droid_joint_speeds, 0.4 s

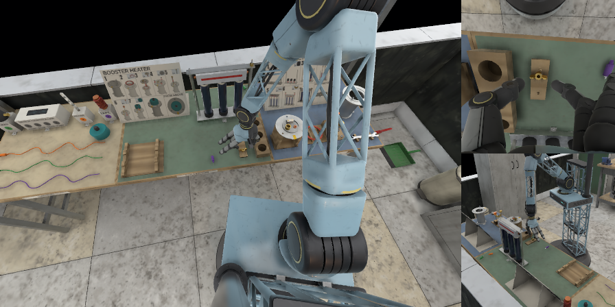R joints -9 44 17 125 -43 17 -43, 525 205 819, -1 0 -100, -29 96 0, 51, tips 0 -38 176, 30 125 157, 0 36 178, -30 123 159. Torso joints 555. Camera 4 211 1687, 47 6 -88, 12 -99 0

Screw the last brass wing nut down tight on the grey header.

[-0.11, 0.08, -0.11, -0.03, -0.03, -0.07, 0.08, 0.66, 0.000, 0.000, 0.000, 0.000, 0.000, 0.000, 0.000, 0.000, 0.000, 0.000, 0.000, 0.000, 0.000]
